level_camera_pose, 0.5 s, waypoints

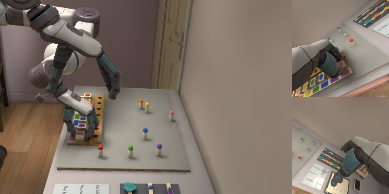R -125 334 705, 0 100 0, 100 0 7, 119, tips 21 -14 152, 30 130 154, 6 130 155. L -191 670 1031, 2 100 3, -100 2 -5, 29, tips 21 -33 153, 34 -82 154, 9 -82 154. Base. Camera 722, 3 44 90, 100 -8 0
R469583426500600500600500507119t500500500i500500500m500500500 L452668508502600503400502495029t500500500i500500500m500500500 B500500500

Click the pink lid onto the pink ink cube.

L452667508502600503400502495041t500507500i500492500m500493500
